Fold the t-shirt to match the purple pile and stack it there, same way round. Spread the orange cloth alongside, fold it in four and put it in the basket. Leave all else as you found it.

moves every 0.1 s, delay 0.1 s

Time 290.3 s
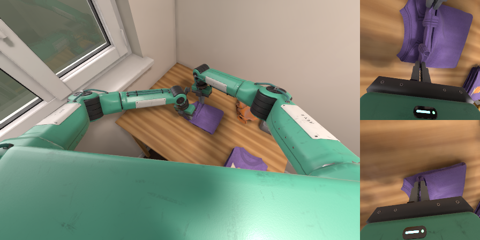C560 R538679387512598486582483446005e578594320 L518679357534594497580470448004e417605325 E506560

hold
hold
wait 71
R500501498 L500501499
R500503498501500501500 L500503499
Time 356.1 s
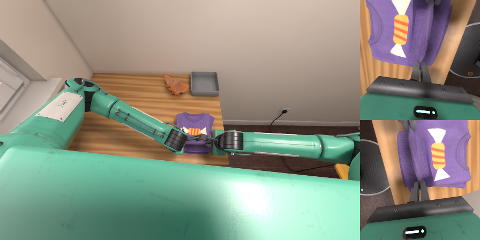C560 R539673315474592530502469595005e639598278 L503673316508595531497531405005e416595331 E506560

R500503493 L501503495
R500503493500500500510 L501503494500500500510
R501502494499500500504 L500502494499500500504
R500501495498500500510 L500500495498500500500
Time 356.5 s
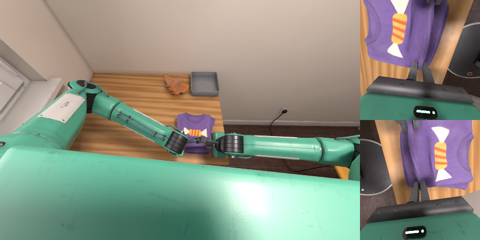C560 R539674313474592530503469595005e640599277 L503675314508595530497530405008e416597330 E506560

R500500495498500499500 L499499495498500500506
R499500496498500499509 L499499495498500500514
R499499496497500500500 L500499495498500500500e500497502
R499499495497500500507 L500499495498500500507
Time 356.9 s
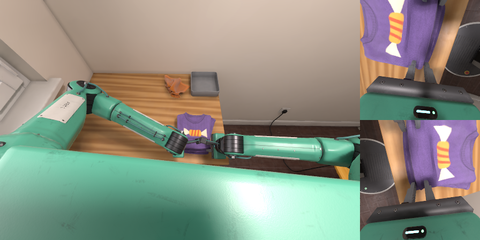C560 R539675311475593527502473596023e640599277 L503675312508596527497527404023e417596330 E506560

R500499495498500500500 L500500495498500500500
R499499495498500500500 L499500495497500500500
R499498494497500500500 L499498494497500500500
R499497493497500500500 L499497493497500500500
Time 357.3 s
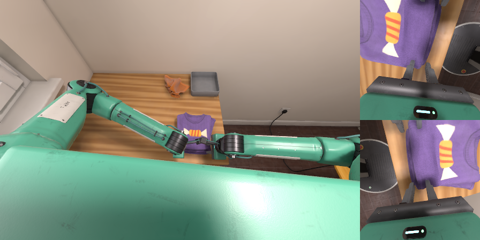C560 R539675309475594523502477597030e640598278 L503674310507597523497523403030e416596330 E506560

R500496492497500500500 L499497492497500500500
R500496492497500500500 L499497492496500500500
R499496492496500500500 L500496492496500500500
R499497492496500500500 L500496492497500500500
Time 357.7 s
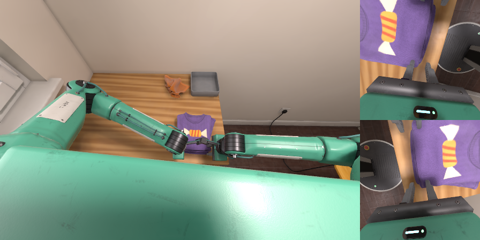C560 R539673306474595518503482598030e640597278 L503673307507598518497518402030e416596330 E506560

R499497492497500500500 L499497492497500500500
R500496492497500500500 L499496492497500500500
R503491494497500500500e503491503 L497491494497500500500
R505487496498500499500 L494487497
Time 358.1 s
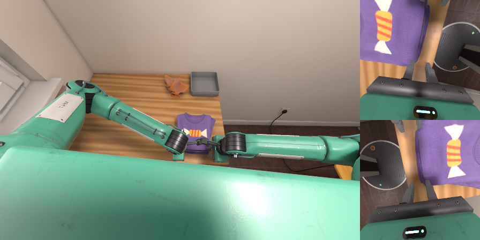C560 R539671303474596514502486599030e641596278 L503671304507599513497514401030e415596330 E506560

R506485497 L492486498499500500500
R506485497499500498500 L492486497498500500500
R507485497498501498500 L493485497
R506485497 L493485497499500500500e493489503
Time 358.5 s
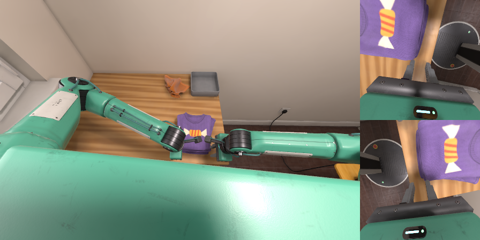C560 R542665302476596512503488599030e644591278 L499665303507599511497512401030e412592331 E506560

R506485497499500499500 L492485497499500500500e493488503
R506485496499500498500 L492485496498500500500
R507486496498500498500 L493485497
R506486497 L493487497499500500500
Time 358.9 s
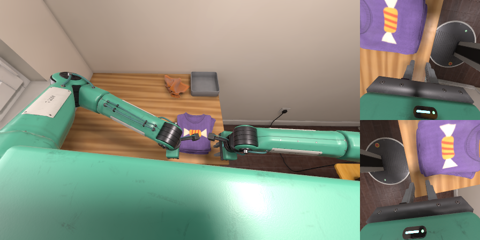C560 R545659301478597510503491600030e646587277 L496659302507599509497510401030e408588332 E506560

R503491498 L495492498
hold
hold
hold
hold
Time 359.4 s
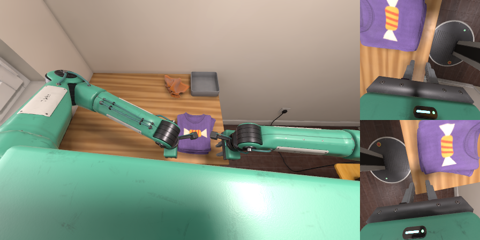C560 R546657300479597509503491600030e647586276 L495657302507599509497509400030e407587332 E506560

R502499502499503500500 L498498503500503499500
R505498505498505500500 L495497508499505498503
R506498507497507500500 L493497510499507498500
R506499507496508501500 L493497511500508498500
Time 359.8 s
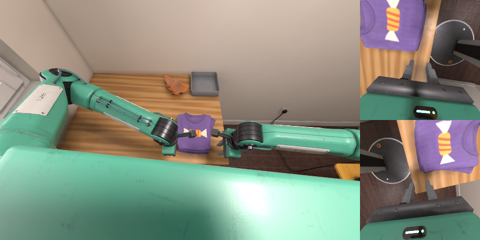C560 R548656303479597508509494599030e648585276 L494656305510599507490508401033e403584331 E506560

R507499508496508501500 L493497513499508498500
R508499509497508501503 L493497513499509498500
R508499510496509501500 L493498514499510497500
R508499510496510501500 L493498515499511497504
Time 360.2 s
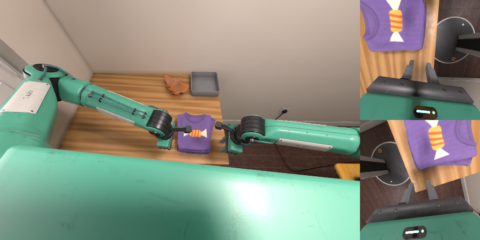C560 R552656307478597505522500598033e649583274 L491655311514599504477507403033e396578330 E506560

R508499511496511501500 L493498516499511497500
R508500512495512501500e502495501 L493497517499511497500
R508500512495512501500 L493498518499512496500
R508500513495512502500 L493499519499513496504
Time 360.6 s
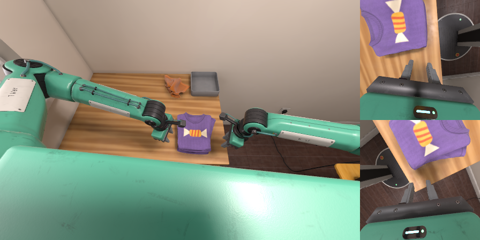C560 R555656312477597502538507592033e650581274 L489654319519598499461507408037e390573328 E506560

R508501513495512502500 L494499519499513496500
R508501514494513501500 L495499520499513497500e493488499
R508502514494513501500 L495500521499514497500e496489500
R507502515494513502503 L495501521499514496504e498492500
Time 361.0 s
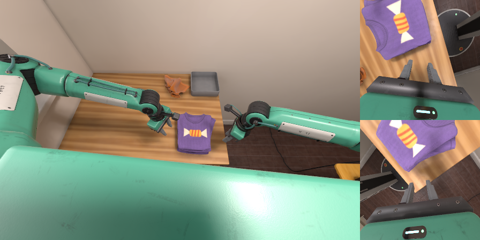C560 R559657318475597498555516582033e650581274 L486655328524597493444508418041e387568327 E506560

R507503516494514502500 L496501521499514496500
R506503516494514501500 L496502521499514496500
R505503516495514501500 L497502521499515496500
R505504516495514502500 L498503521499515496505
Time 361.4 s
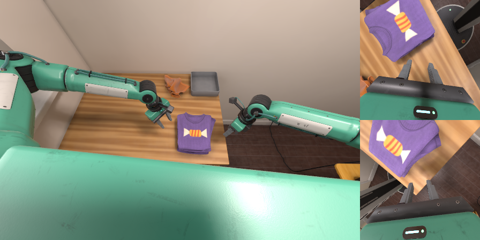C560 R562659326471596495570525567036e649582275 L485655337527595485428510431045e387567327 E506560

R504505516494513502500 L499504521499514496500
R504505516494513501500 L500505521499514496500
R503504516495513501500 L500505520499514497500
R502505515495513502503 L500505520499514497503
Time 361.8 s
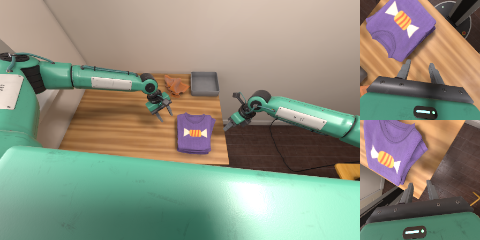C560 R564661333468594492581532549036e648584277 L485658347529593477416513448050e390570328 E506560

R502505515495513502500 L501505519499513496500
R502505516495513501500 L502506519499513496500e516508507
R500505515495512501500 L502506518499513497500
R500506514495511501500 L503506518499512497504
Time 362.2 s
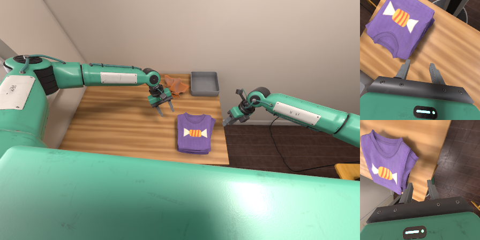C560 R565664340464593491588537530039e645586279 L486660355529591469408517465053e396573331 E506560

R500506514496511501500 L503506517499511497500
R500505513496510501500 L503506516500510497500
R499505512496509501500e492502510 L503506515500510498500
R499505511496509501500 L503506514499510498500
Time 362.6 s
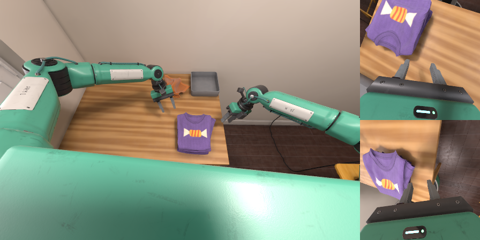C560 R565667346461591491590540514039e642588282 L487663363527589463404521480057e403577333 E506560

R499505511497509501500 L503506513499509498500
R499505510497508501500 L503506512500507498503
R499503508497507501500 L503505510500507498500
R498503507498506500500 L502504508500506498500
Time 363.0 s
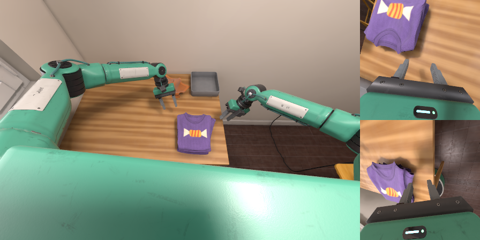C560 R564669351458590491591542501039e640590284 L489666368525588459403524492060e411581335 E506560

R499502504499503500500 L501502505500503499500
hold
hold
hold
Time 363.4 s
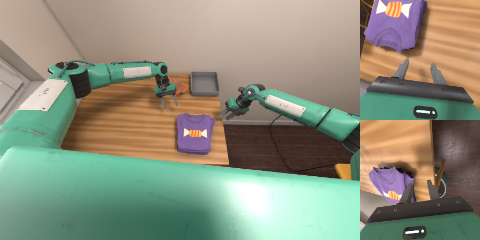C560 R564670352458590491591542498039e639590285 L490667370525587458403525494060e413582335 E506560

hold
hold
R500499499502497500500 L499499497500497501500
R500500499503494500500 L498499494500494501497
R500500498504492500500 L497499492500492502500e493497499
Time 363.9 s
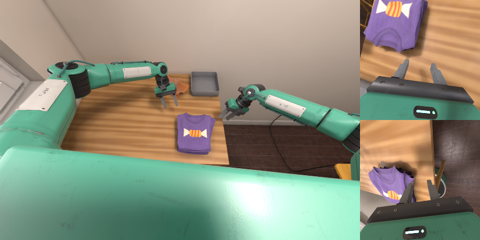C560 R564670352458590491591543502039e639590285 L489667369525588459403524491059e411582334 E506560

R500501498505491500500 L498500492500490502500e493496499
R501501498505490501500 L498500492500489502500
R501502498506489501497 L498501491499488502495
R500502498506489501500 L498501490499487503500
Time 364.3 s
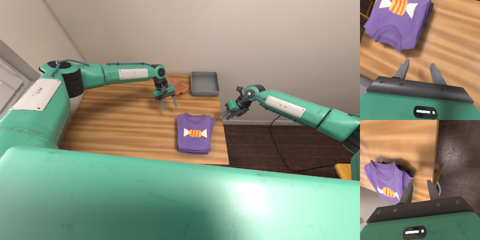C560 R565671352458590492589543517039e639591285 L489667366528588463405521477051e406580333 E506560

R500502497507488500500 L497501490500487503497
R501502498507487500500 L498501490500486503500
R501502498507486501500 L498501491499485503497
R500503498508485501500 L499501491499485503500e493496498
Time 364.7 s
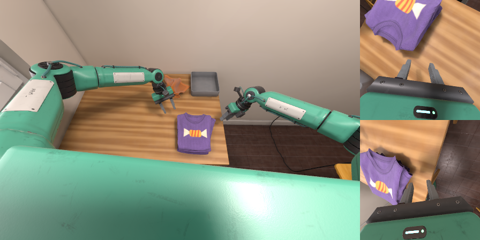C560 R565672351459591493583540538036e640591284 L488668362531589468411516457046e401579332 E506560

R500503498508485501496 L499502491500484503497e493494499
R500504497508485501500 L499502490500483504500
R499504497508485501494 L499502491500483504497
R499504497508484500500 L499502492499483504500
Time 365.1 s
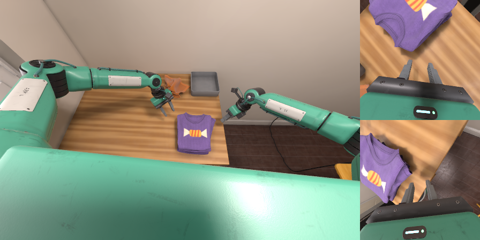C560 R565674351459591495572536560030e640592283 L488669359533591476423511437040e397576331 E506560

R499504498509484500500 L499503491499483504497
R499504498509484501500 L500504492500483503500
R499505497508485501500 L500504493500483503496e500495501
R498505497508485501500 L500504493499484504500
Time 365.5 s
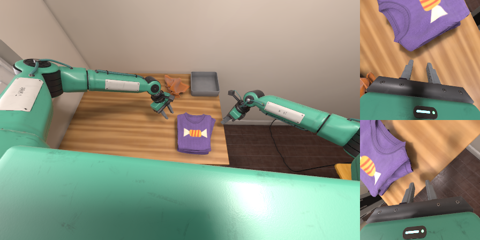C560 R565676350459591497554527579030e640593282 L488671356533593484442507419032e396575330 E506560

R498505498508485501496 L501503494499484504500
R498505498508485501500 L501504494499484504500
R498504498507486500500 L501504494500485503495
R498504498507487500500 L501504494500485503500
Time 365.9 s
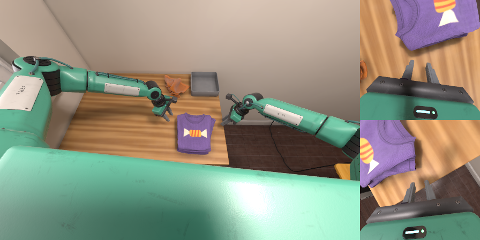C560 R564679349459591498535518592026e640594282 L488674354531595490462503407027e396574331 E506560

R498504498507487501500 L501503495499486503500
R498505497506488501500 L502503496499487503500e507499504
R498504498506489501497 L502504496500488503496
R498504498505490500500 L501503497500489503500
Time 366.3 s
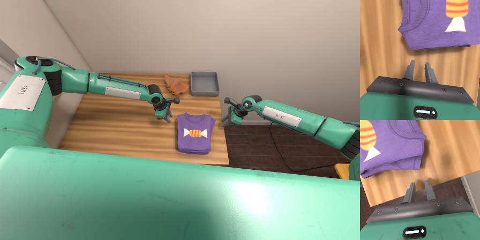C560 R564681349458591499516509598024e639595281 L489675352528596496482501402023e398573332 E506560

R498503498505491500500 L501503497500490502500
R498503498504492500500 L501503497500491502500
R498502498504493500500 L501502498500492502500
R494501499 L502501499
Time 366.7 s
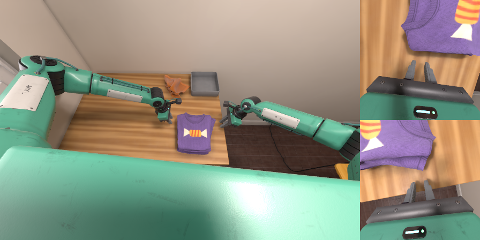C560 R563683349458591500503502600023e639596281 L489677351524597499497500400024e400575332 E506560

R491500499501499500500 L503500498
R489498500 L504499499
R488498500 L504499499
R488498499 L503499499
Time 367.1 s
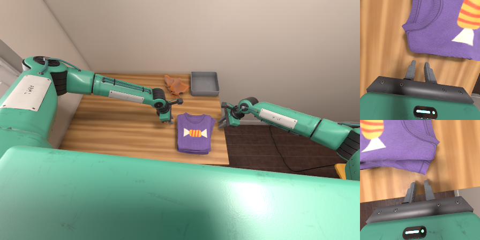C560 R559683349458591500501500600023e637597283 L491677351524597500499500400024e401575333 E506560

R489498499 L503499499
R489498499 L504499499
R489498499 L504499499
R490497499 L503499499
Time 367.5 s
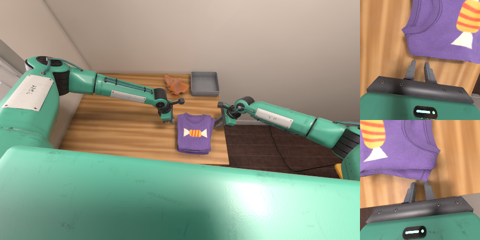C560 R555682349458591500501500600023e635598284 L492677351524597500499500400024e402576333 E506560

R491495499e496498507 L503499499
R491494499 L504499499
R492494500 L504499499
R492495499500500500497 L503499499
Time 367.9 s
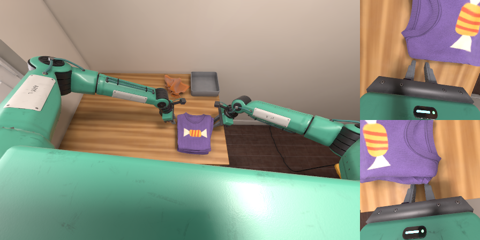C560 R551681349458591500501500600023e634597286 L494677351524597500499500400024e404576334 E506560

R492495499500500500496 L503499499
R492494499 L503499499
R492494499500499500503 L504500499
R492494499 L504500499500500500497
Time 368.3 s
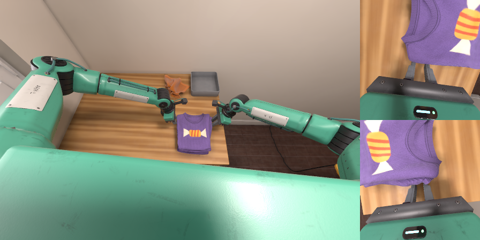C560 R548679349458591500501500600019e633597288 L496677351524597500499500400024e405576334 E506560

R492495499 L504499499500500500508
R493496499 L504499499
R494497499 L503499499
R495498499 L503499499
